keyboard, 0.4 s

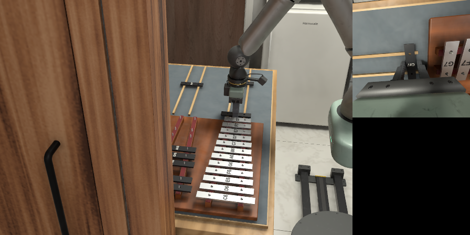R 193 825 1333, 0 100 0, -20 0 -98, 32. Base. Camera 1714, -2 53 85, 100 3 0

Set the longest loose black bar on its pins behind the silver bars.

> x6
